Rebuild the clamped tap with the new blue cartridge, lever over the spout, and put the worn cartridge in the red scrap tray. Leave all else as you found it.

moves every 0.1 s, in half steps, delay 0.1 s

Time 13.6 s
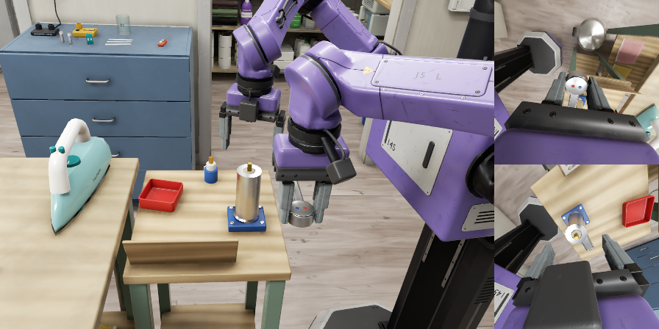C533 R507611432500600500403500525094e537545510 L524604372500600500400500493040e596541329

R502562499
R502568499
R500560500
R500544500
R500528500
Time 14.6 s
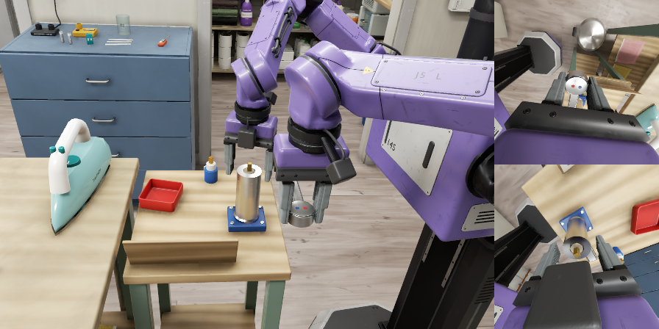C533 R507625432500600500403501525072e533549509 L524604372500600500400500493040e596541329

R500500500500500500460
R500500500500500500460
R500500500500500500490
R500500500500500500490
R500500500500500500490
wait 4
R500488500e500502506
R500472500
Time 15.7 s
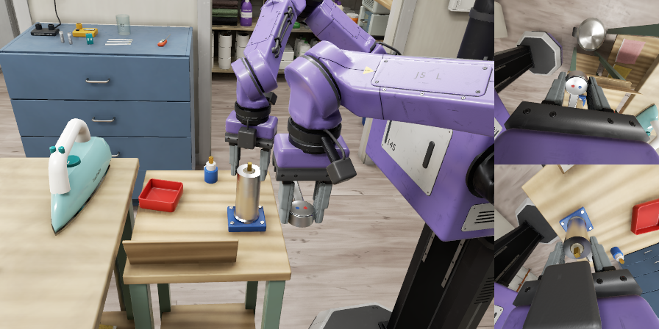C533 R507625432501600500403501525051e533549509 L524604372500600500400500493040e596541329

R500448500
R498424501
R495420507500508500500
R483424511500518500500
R462454524500530500500e512486508
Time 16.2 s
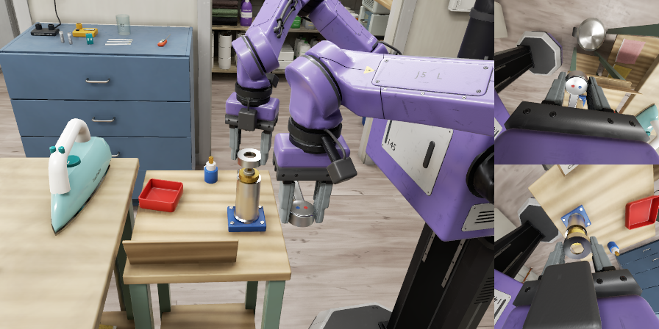C533 R506614432500600499404501527051e536547510 L524603372500600500400500493040e596541329

R444492536500540500500e500502513
R428538548500552500500e488516513
R422570553500564500500e483524511
R422594550501572502500e480526504
R432606544501576502500e477528498
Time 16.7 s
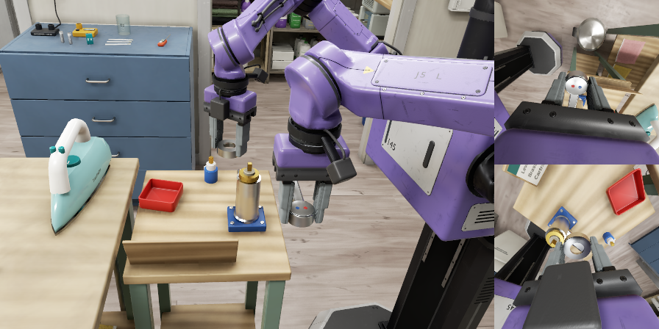C533 R493619441501600499421501562051e535548512 L524604372500600500400500493040e596541329

R444616536501576502500e475528489
R456622529501574502500e475530482
R470628520500568500500e474534478
R480626514498560501500e474536475
R490608506498544501500e476534478
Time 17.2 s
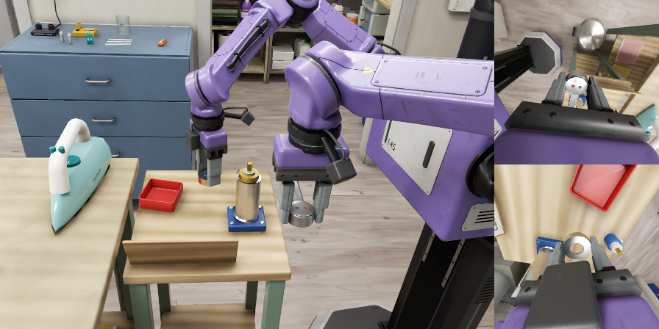C533 R484644447501600500461500592051e530554508 L524604372500600500400500493040e596541329

R495586504500528503500
R500556500
R501532502
R502516499
R500508500500500500521
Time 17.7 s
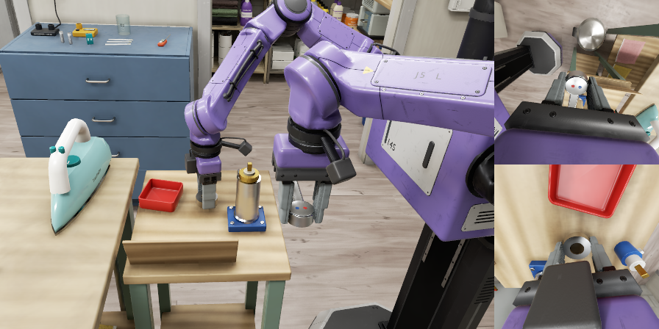C533 R483656448500600500473500596051e527558506 L524604372500600500400500493040e596541329

R500506500
R500502500
hold
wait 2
R500468500500504500500
R502434499500512500497
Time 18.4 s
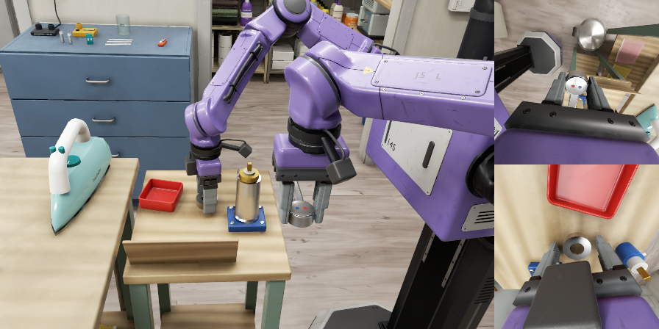C533 R483657448500600500473500596072e527559505 L524604372500600500400500493040e596541329

R510394494500530500500e535446510
R524374485500548500500
R543368474500566500500
R558372464500580500494
R571380454499586498500e577416467
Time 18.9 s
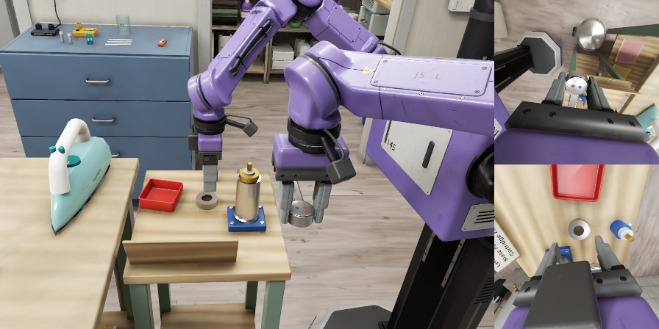C533 R486638446499600500495500600069e534548506 L524604372500600500400500493040e596541329

R580386449500588497500e581424463
R580396449500580497500e578434463
R575412452502568499500e574446464
R562446461500552500500
R546482471500536500497
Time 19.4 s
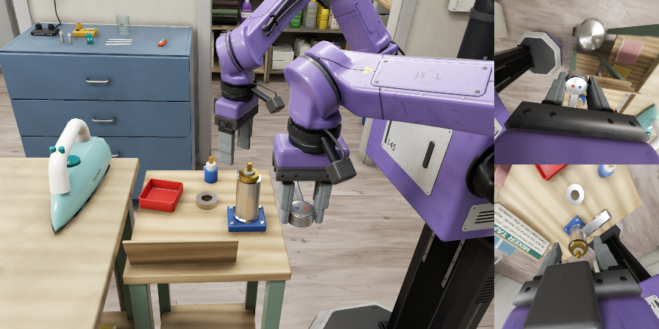C533 R502613435499600500554500584063e552531497 L524604372500600500400500493040e596541329

R528512484499522498500
R514524491
R503522497
R500516500
hold
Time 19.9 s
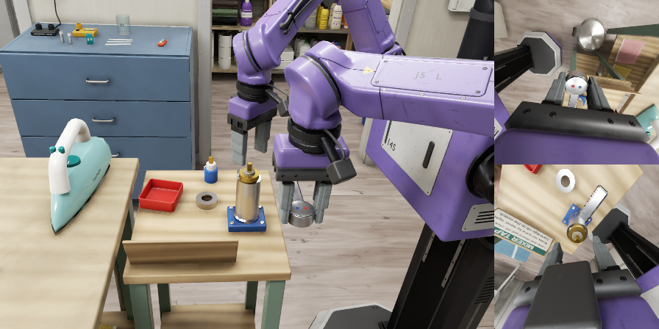C533 R507615432500600500564501577060e554530495 L524604372500600500400500493040e596541329

hold
hold
hold
R500524500502500499500
R503546500
R503558500
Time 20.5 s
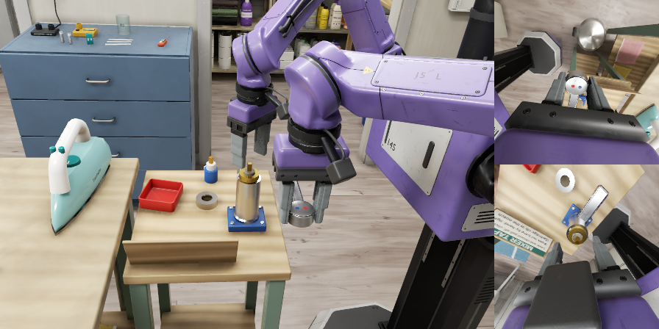C533 R507617432500600500564500577060e553531494 L524604372500600500400500493040e596541329

R500552500
R500534500e486508493
R500520500e490506498
Re494502500
R502504499
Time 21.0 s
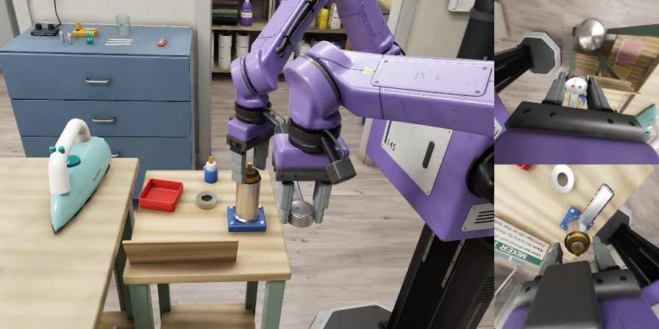C533 R507626432500600500564500577060e551532492 L524604372500600500400500493040e596541329

hold
R500500500500502500460
R500500500500502500460
R500500500500500500460
R499498498500500500490
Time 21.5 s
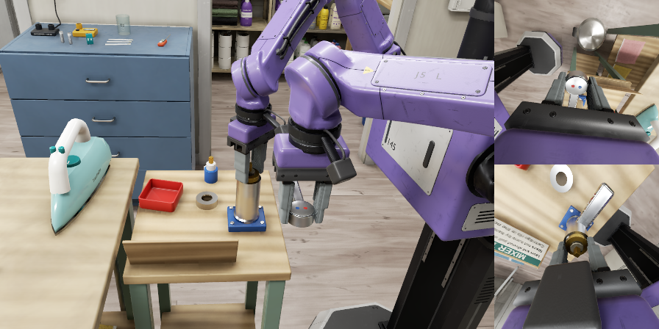C533 R507626432501600500565499576040e551532492 L524604372500600500400500493040e596541329

R499498498500500500490
R499498498500500500490
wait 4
R499500498498486501500
R499500498498468501500
R499500498498426501500e470518533
R499500498498386501500
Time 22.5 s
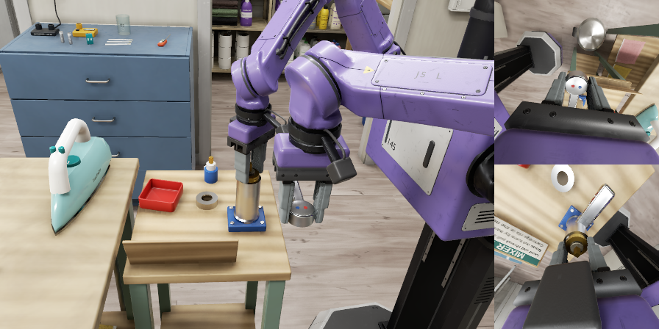C533 R507626432501600501557499582040e549533493 L524603372500600500400500493040e596541329

R499500498498356501500e446542556
R499500498497344500500
R499500498499340498500e444556555
R497500497499340498500
R497500497499340498500e449562545
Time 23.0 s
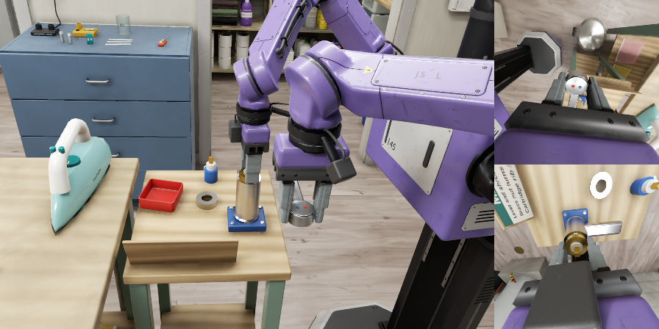C533 R507626432500600501473499596040e541540502 L524604372500600500400500493040e596541329

R499500496499340498500
R499500496499340498500e454566539
R499500496499340498500
R499500496499340498500e462566529
R500500494497340497500
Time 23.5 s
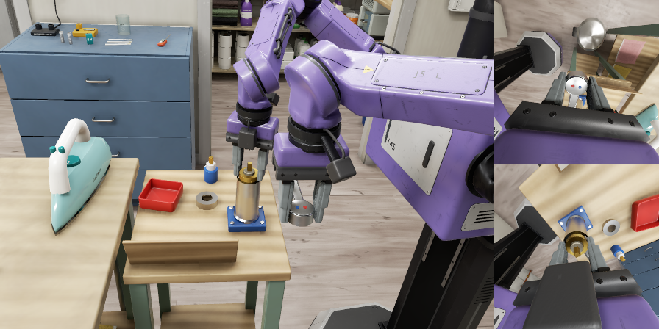C533 R507626432499600501400499506040e530554511 L524603372500600500400500493040e596541329

R500500494497340497500e468566521
R502500496499340496500
R502500496500340497500e472566510
R502500496500340497500
R502500496500340497500e477564504
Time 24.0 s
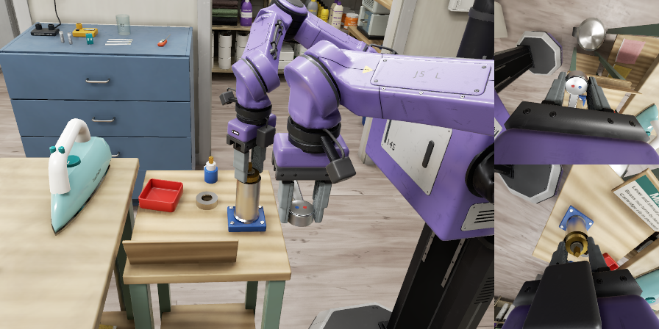C533 R507626432499600500441499419040e526564514 L524604372500600500400500493040e596541329

R503500497500340497500
R503500497500340500500e482562500
R503500497500340500500
R503500497500340500500e485564494
R503500497500350500500
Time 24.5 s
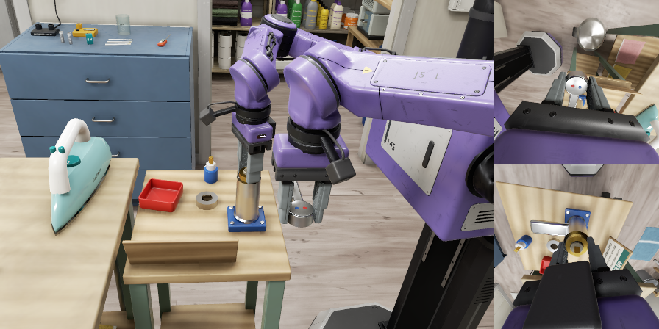C533 R507626432500600500547500412040e522576514 L524604372500600500400500493040e596541329

hold
R502500499500470500512
R502500499500548500500e503486503
R502500499500606500500
R501498502500640500500e511452507
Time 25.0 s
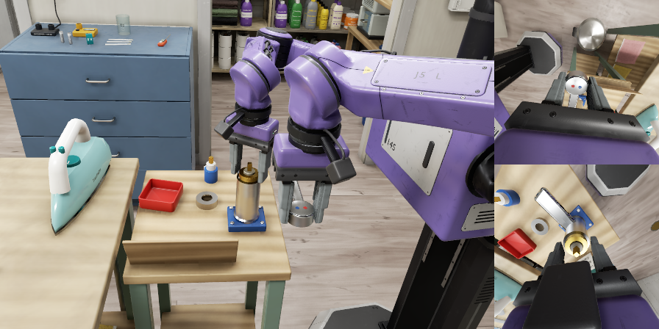C533 R507626432500600500583500444052e521580514 L524604372500600500400500493040e596541329

R501498502500654500500
R501498502500658500500
R500498500500660500500e517442499
R500500500500660500500
R500500500500658500500e519446495
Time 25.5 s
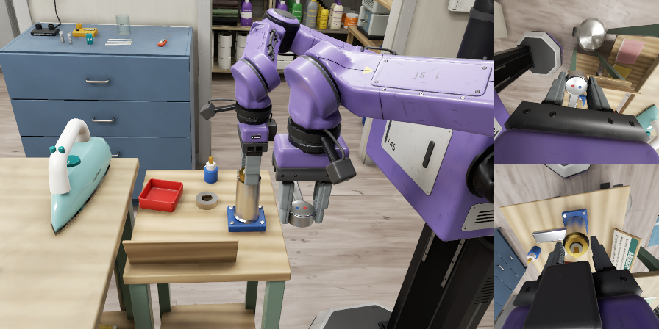C533 R507626432500600500500500400052e523570514 L524604372500600500400500493040e596541329

R500500500500658500500
R500498500500658500500e525442489
R500498500500658500500
R500498500500658500500e530442483
R498498501500658500500
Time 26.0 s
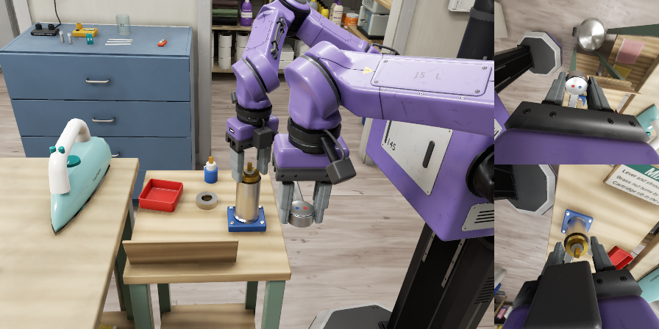C533 R507626432500600499410500456052e528559512 L524604372500600500400500493040e596541329

R498500501500658500500e535442476
R500500500500658500500
R500500500500658500500e540444466
R500498500500658500500
R500498500500658500500e545446460
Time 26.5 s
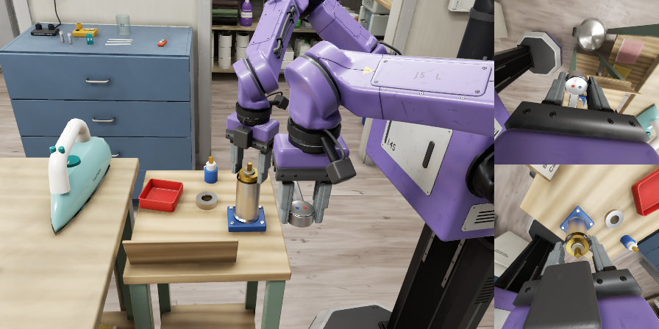C533 R507626432500600500421500562052e535546507 L524604372500600500400500493040e596541329

R501498502500658500500
R501500502500658500500e552452451
R498500501500658500500
R500500500500648500500e553462448
hold
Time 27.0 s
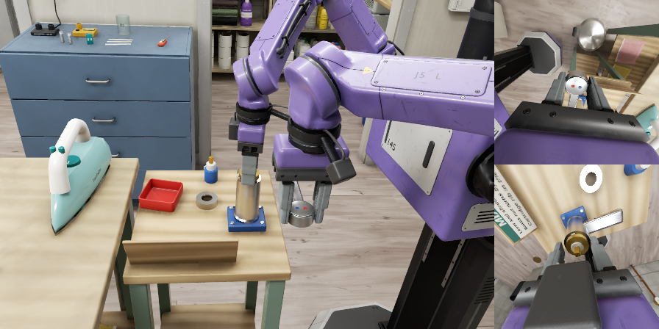C533 R507626432500600500532500595052e548534495 L524604372500600500400500493040e596541329

R500498500500528500460
R500500500500448500460
R498500501500392500460e458530543
R497500500500358500490
R497500500499344498490
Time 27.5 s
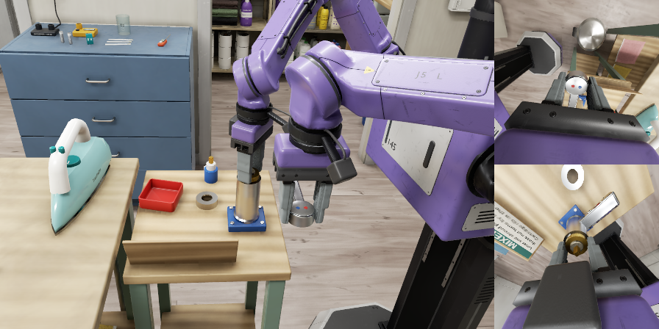C533 R507626432500600501528499596041e545536498 L524603372500600500400500493040e596541329

R497500500499340498490e444554552
R497500497499340498500
R497500497498340501500e448562547
R497500497497340500500
R499500496497338500500e454566536
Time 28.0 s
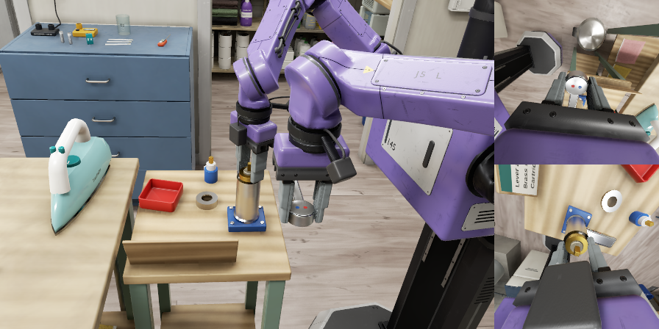C533 R507626432500600501426499567041e535547507 L524603372500600500400500493040e596541329

R499500496499338498500
R500500494499340498500e462568527
R500500494499340498500
R500500494497340497500e467568520
R502500493497338497500
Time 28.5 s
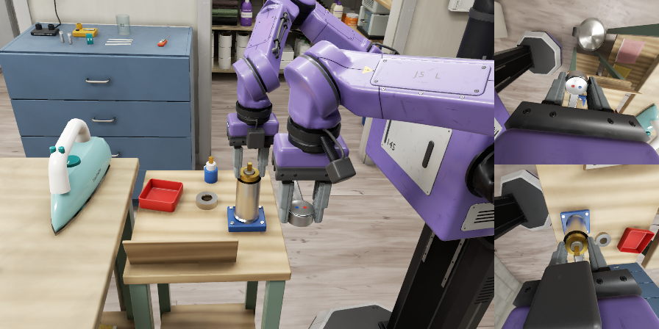C533 R507625432499600501407499463041e528559512 L524604372500600500400500493040e596541329

R503500495497340497500e472566513
R503500495500340497500
R505500496500340497500e477566507
R505500496500340497500
R505500496500338497500e480566498
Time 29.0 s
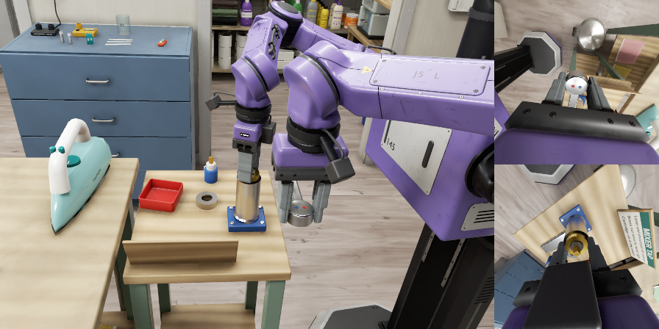C533 R506625432500600500493500400041e523571514 L524604372500600500400500493040e596541329

R506500498500338500500
R504500499500338500500e485564494
R504500499500348500500
R504500499500390500500
R503500500500438500500
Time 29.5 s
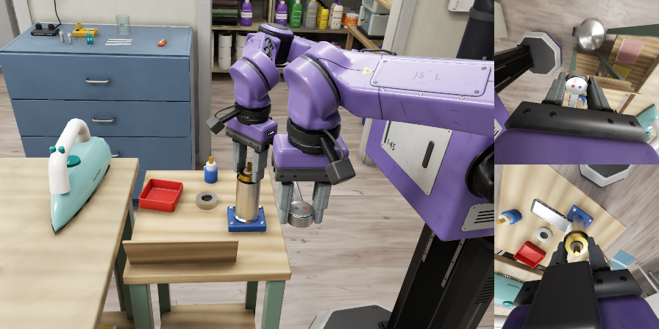C533 R507625432500600500586500449041e520583514 L524604372500600500400500493040e596541329

hold
hold
hold
hold
R503500500500512500500
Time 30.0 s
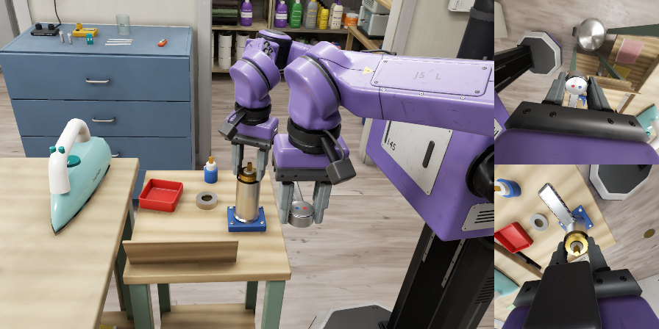C533 R507625432500600500593500464041e520584514 L524604372500600500400500493040e596541329

R503500500500532500511
R503500500500574500500e504476502
R503500500500614500500
R500498500500642500500e511450504
R498498501500654500500
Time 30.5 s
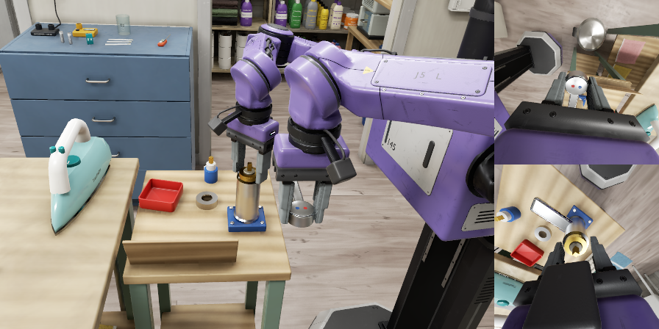C533 R507625432500600500562500422052e521578514 L524604372500600500400500493040e596541329

R498498501500658500500e516442500
R500500500500658500500
R500500500500658500500e517446496
R500500500500658500500
R500498500500658500500e522444492
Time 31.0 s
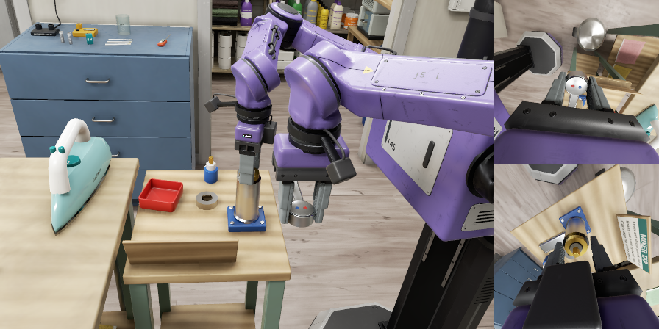C533 R507625432500600500457500410052e525566514 L524604372500600500400500493040e596541329

R500498500500658500500
R501498502500658500500e527442488
R501500502500658500500
R500500500500658500500e531442481
R500500500500658500500
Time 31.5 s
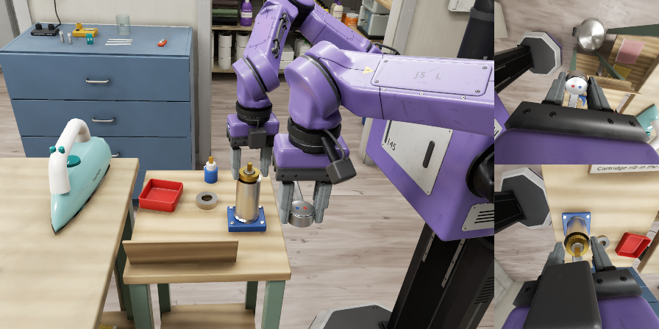C533 R507625432500600500400500499052e531554511 L524604372500600500400500493040e596541329

R500498500500660500500e538442471
R498498501500660500500
R498498501500658500500e543444464
R498498501500658500500
R500500500500658500500e549448456
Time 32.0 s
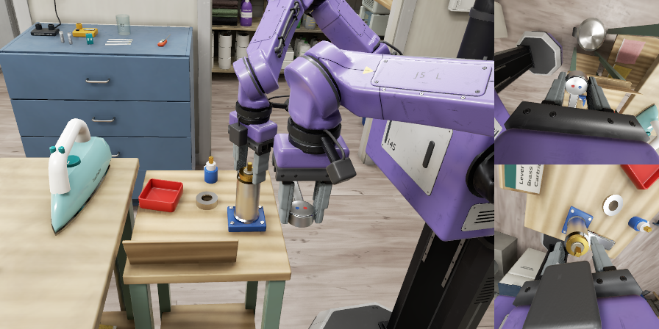C533 R507625432500600500456500590052e539542504 L524604372500600500400500493040e596541329

R500500500500658500500
R500500500500658500500e556456448
R500498500500648500500
R500498500500596500500
R500498500500528500460
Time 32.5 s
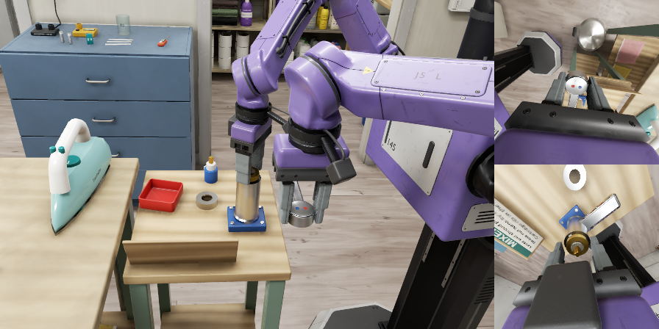C533 R507625432500600500556500583052e550533493 L524604372500600500400500493040e596541329

R501500502500448500460e478514524
R501500502500390500460
R499500498500356500490e444542555
R499500498499344498490
R499500498499342498490e443556553
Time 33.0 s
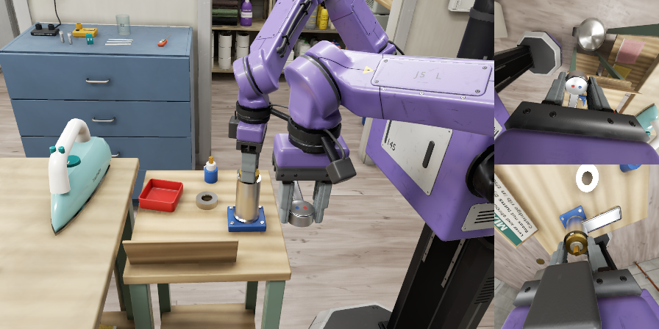C533 R507625432500600501495499600041e543538500 L524603372500600500400500493040e596541329

R499500498499340498500
R499500498497340500500e449562545
R499500496497340500500
R499500496499340498500e454566536
R499500496499340498500
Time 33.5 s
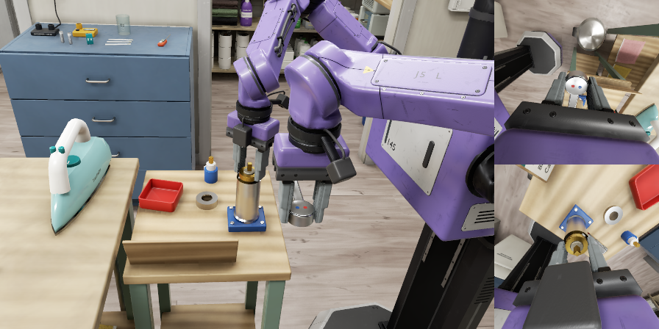C533 R507625432499600501408499539041e533549509 L524603372500600500400500493040e596541329

R500500494499340498500e461568525
R500500494499342498500
R502500496499342498500e469566519
R502500496500340497500
R502500496500340497500e472566510
